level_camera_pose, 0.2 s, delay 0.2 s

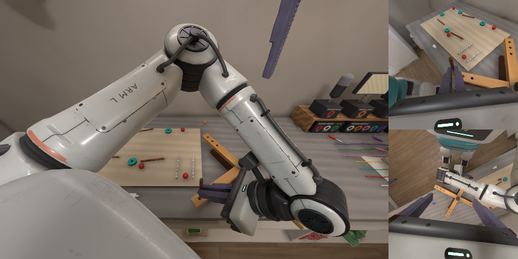R 170 54 165, 0 100 0, -81 0 58, 128. L 30 392 177, -59 71 39, 55 0 83, 8. Base. Head 36 40. Camera 528, 0 64 76, 100 0 0
R542514291500600500419500558128 L507598294441571539555500583008 B500500500 E500500

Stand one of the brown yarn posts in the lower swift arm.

L507599295441571539555500583000
